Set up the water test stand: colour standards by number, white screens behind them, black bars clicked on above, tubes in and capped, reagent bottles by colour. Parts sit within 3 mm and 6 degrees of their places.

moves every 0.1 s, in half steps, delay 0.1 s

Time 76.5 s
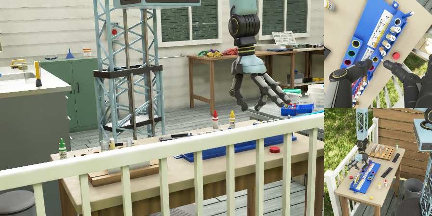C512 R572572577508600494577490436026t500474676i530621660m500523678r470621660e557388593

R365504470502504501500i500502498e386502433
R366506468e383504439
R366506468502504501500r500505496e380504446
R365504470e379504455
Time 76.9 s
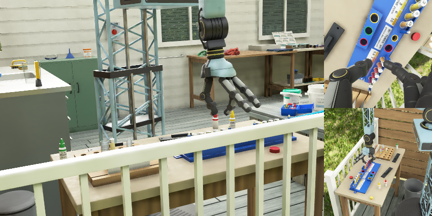C512 R544573570507600494575491435026t500474676i530624657m500523678r470621660e533388578

R365504470501504503500r500503497e380504463
R367504471e378504469
R368504470502504501500e378504476
R366504468500504500500
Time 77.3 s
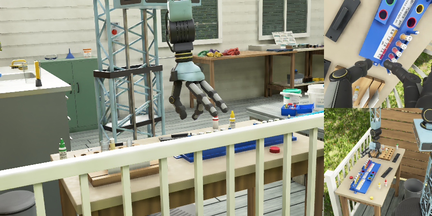C512 R516574564506600494574492433026t500474676i530624657m500523678r470625657e508389570

R366504468500504500500
R366504468
R366504468501504503500
R366504468
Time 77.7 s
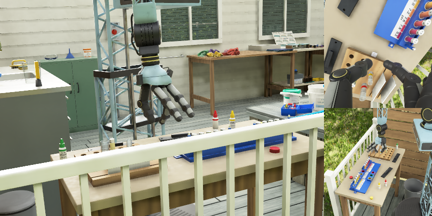C512 R489574557506600495572492431026t500474676i530624657m500523678r470625657e481390568

R370504471
R373506473500502500500
R388512475
R423530483500502500500
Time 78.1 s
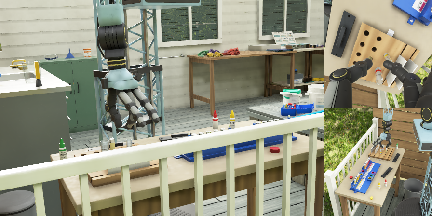C512 R462576551505600495571493430026t500474676i530624657m500523678r470625657e458392570

R461548490
R489554498
R498546499
R502528501
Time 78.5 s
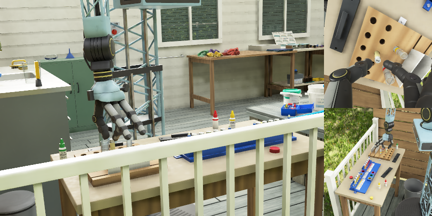C512 R454585550505600496571493430026t500474676i530624657m500523678r470625657e448400570

hold
hold
hold
hold
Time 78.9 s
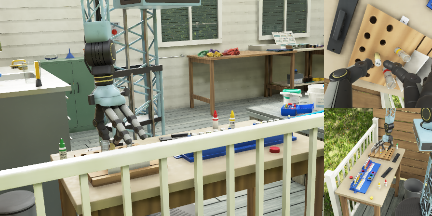C512 R454587549505600495571493430026t500474676i530624657m500523678r470625657e448404569

R500502500t500502500m500499500
R500506500t500505500m500495500
Rt500505500
Rt500505500m500495500
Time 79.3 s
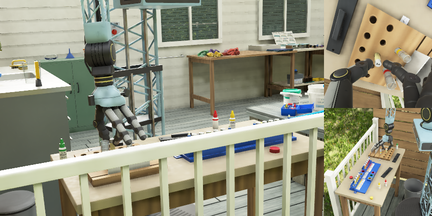C512 R454588550505600495571493430021t500477676i530624657m500521678r470625657e448404569

Rt500505500m500495500
R502496501t500505500m500495500
R502476501t500505500m500495500
R506454501t500502499m500496498r500499501
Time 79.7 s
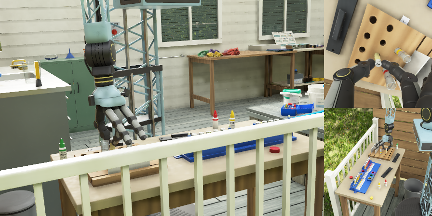C512 R454588550505600495571493430012t500481676i530624657m500517679r470625657e448404569

R532442508t500505498i500495504m500491496r500494505
R566448515t500508496i500493506m500485493r500493506
R599464522t500509496i500492506r500492506
R620478528t500510496i500492506m500486494r500492506
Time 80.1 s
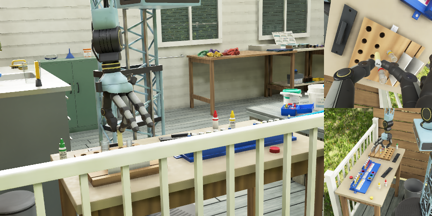C512 R463577552505600495571493430010t500482676i530619661m500515678r470619661e454394570

R627486530i500492506r500492506
R628490533i500492505r500492505
R628490533i500492505r500492505
R627490530i500492505r500492505
